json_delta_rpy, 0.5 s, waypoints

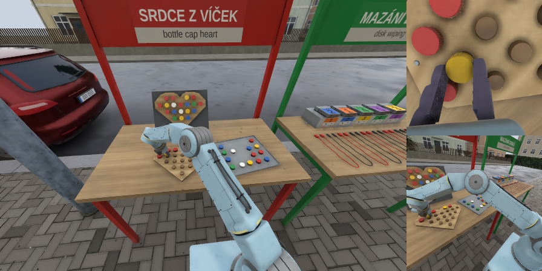R 639 338 46, 24 -26 -94, -71 -70 1, 30. Base. Camera 26 176 658, 78 -8 -62, -10 -100 0

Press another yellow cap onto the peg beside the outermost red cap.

{"arm": {"position": {"x": -0.3, "y": -0.4, "z": -27.6}, "rotation": {"roll": 0.0, "pitch": -0.1, "yaw": 0.0}, "grip": 0.00}}
